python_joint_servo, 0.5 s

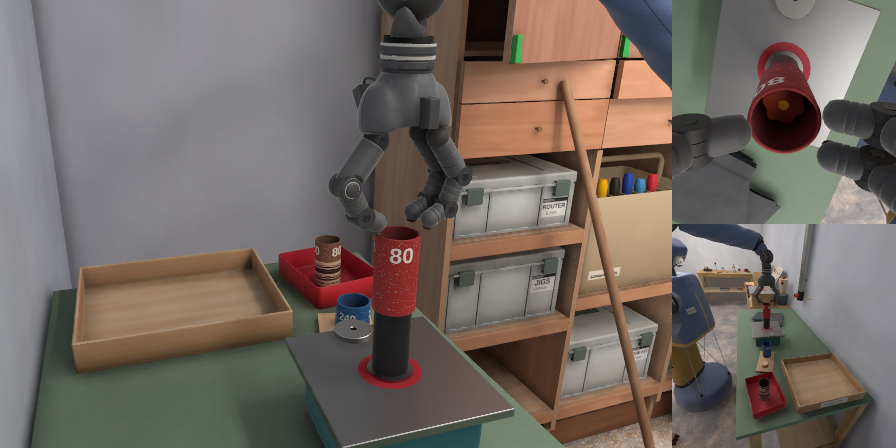R joints 140 16 -116 98 -74 46 -49, 700 -1 1103, 0 0 -100, -81 -59 0, 43, tips 0 -32 158, 15 33 160, -15 34 160. Torso joints 468. Camera 727 656 1338, 7 -94 -34, -100 -8 2
arm.servo_j([2.452, 0.283, -2.018, 1.712, -1.299, 0.804, -0.858])
arm.gripper.move(0.043)
arm.move_thumb(0.000, -0.032, 0.158)
arm.move_index(0.015, 0.033, 0.160)
arm.move_middle(-0.015, 0.034, 0.160)
torso.move(0.468)

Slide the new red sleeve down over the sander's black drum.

arm.servo_j([2.398, 0.298, -1.946, 1.707, -1.381, 0.763, -0.073])
arm.gripper.move(0.040)
arm.move_index(0.015, 0.030, 0.160)
arm.move_middle(-0.015, 0.030, 0.160)
